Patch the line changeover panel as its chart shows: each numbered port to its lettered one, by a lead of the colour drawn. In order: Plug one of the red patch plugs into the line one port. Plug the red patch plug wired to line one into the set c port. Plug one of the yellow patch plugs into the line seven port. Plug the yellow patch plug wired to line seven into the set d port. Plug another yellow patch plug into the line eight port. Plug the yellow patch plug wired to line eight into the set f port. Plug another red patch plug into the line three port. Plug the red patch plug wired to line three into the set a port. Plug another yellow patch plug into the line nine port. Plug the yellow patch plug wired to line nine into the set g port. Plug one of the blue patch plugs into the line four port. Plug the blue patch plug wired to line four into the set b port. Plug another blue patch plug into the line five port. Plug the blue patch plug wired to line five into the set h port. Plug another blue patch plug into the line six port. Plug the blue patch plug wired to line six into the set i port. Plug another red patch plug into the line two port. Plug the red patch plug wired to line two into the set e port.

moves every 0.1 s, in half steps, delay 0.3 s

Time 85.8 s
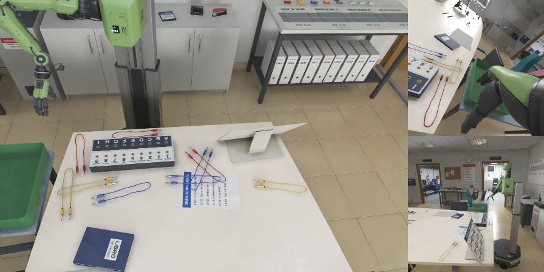C551 R333768500500600500495500400096t515488623i521606624m504606625r487607622e295663551

hold
B500500502
B500500507
B500500515
B500500522
R501500499 B500500529
B500500536
R501498499 B500500542
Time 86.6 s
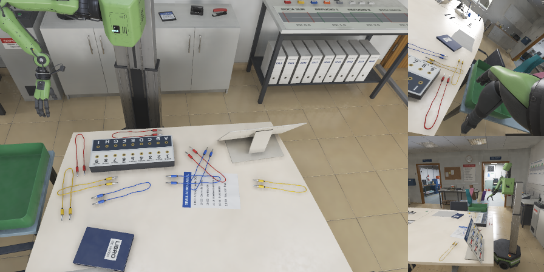C551 R336768497500600500498500400096t515488623i521606624m504606625r487607622e295663549

B500500548
B500500554
B500500559
B500500564
B500500568
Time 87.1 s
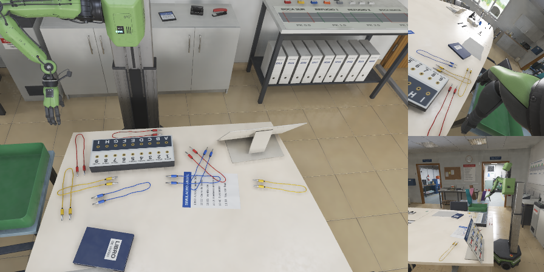C551 R352767486500600500513500401096t515488623i521606624m504606625r487607622e303663532

R503500500 B500500572
B500500575
B500500579
B500500581
B500500582
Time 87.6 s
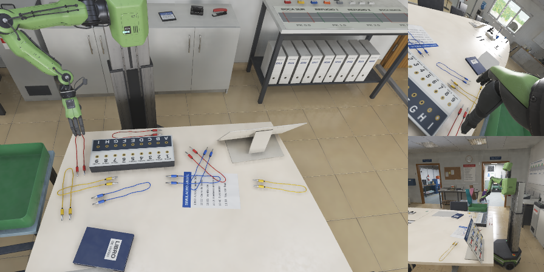C551 R381767472500600500538500407096t515488623i521606624m504606625r487607622e322663505

B500500583
B500500584
B500500583
B500500582
B500500581
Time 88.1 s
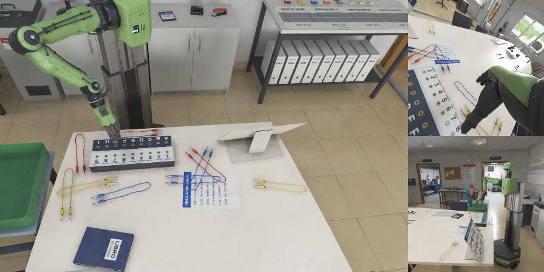C551 R420767466500600500565500424096t515488623i521606624m504606625r487607622e353663479

B500500579
B500500575
B500500572
B500500569
B500500564
